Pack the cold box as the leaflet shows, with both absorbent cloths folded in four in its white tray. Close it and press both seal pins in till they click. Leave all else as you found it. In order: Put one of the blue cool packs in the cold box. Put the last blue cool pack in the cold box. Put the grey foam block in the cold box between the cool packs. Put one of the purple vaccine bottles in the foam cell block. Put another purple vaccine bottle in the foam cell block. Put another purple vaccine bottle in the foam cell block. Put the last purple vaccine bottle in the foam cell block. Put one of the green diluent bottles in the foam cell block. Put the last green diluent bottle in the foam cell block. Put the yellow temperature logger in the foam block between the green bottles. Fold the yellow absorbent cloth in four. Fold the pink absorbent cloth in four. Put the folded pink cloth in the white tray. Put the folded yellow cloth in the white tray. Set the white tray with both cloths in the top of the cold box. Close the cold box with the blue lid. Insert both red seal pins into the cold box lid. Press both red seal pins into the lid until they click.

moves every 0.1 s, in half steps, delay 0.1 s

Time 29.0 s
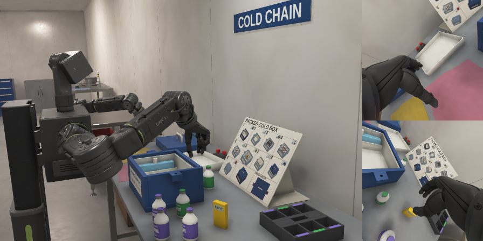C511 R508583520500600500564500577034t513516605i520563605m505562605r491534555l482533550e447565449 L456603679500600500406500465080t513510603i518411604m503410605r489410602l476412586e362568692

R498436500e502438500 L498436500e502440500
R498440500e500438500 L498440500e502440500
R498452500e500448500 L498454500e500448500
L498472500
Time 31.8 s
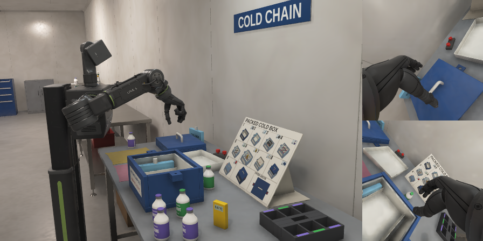C511 R490569588500600500583500556034t513516605i520563605m505562605r491534555l482533550e412551535 L486589756500600500400500493080t513510603i518411604m503410605r489410602l476412586e398554792

B511552479
B510546481
B509539484
B507533487
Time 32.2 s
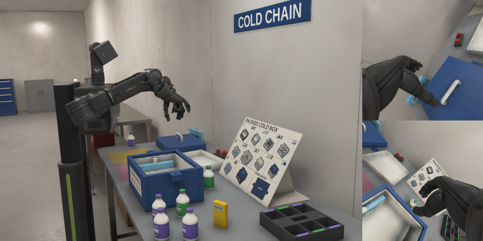C511 R488569604501600499586500550034t513516605i520563605m505562605r491534555l482533550e407551556 L495589771500600500400500500080t513510603i518411604m503410605r489410602l476412586e409554813

B506526490
B504518492
B502510496
hold
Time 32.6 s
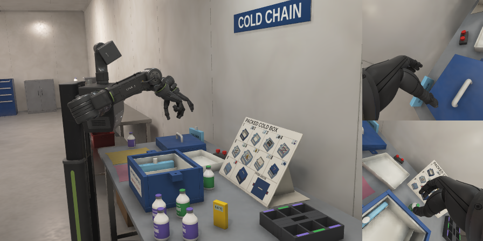C511 R488569610500600499588500548034t513516605i520563605m505562605r491534555l482533550e405551567 L499589778500600500400500502080t513510603i518411604m503410605r489410602l476412586e416554824

hold
hold
hold
hold
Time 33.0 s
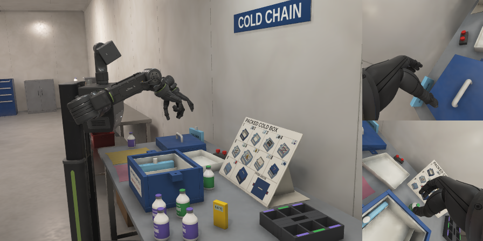C511 R488569610501600500588500548034t513516605i520563605m505562605r491534555l482533550e405551568 L499589777500600500400500502080t513510603i518411604m503410605r489410602l476412586e416554825

hold
hold
hold
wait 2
Li501500500r500513501l500504502
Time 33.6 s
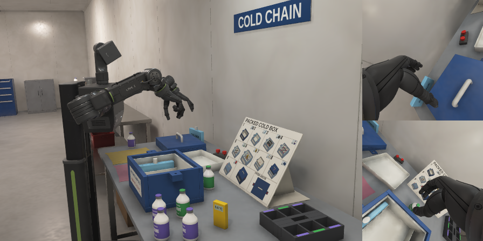C511 R488569610500600500588500548034t513516605i520563605m505562605r491534555l482533550e405551568 L499589778500600500400500502080t513510603i518411604m503410605r489410602l476412586e416554825

Li502500500m501500500r500537494l502524506
Lm502500500r502553471l505549493
Lr502542456l506551470
Lr502521463l504531460
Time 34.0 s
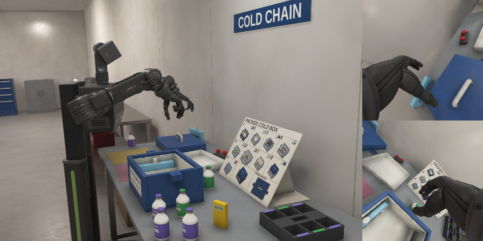C511 R488569610500600500588500548034t513516605i520563605m505562605r491534555l482533550e405551568 L499589778500600500400500502080t513510603i519411604m505410605r490456587l479449588e416554825

hold
Ll500500489
Lt500499500i500504501m500502500r500499496l500499496
L501502506500506500500t500493501i500510501m500507500
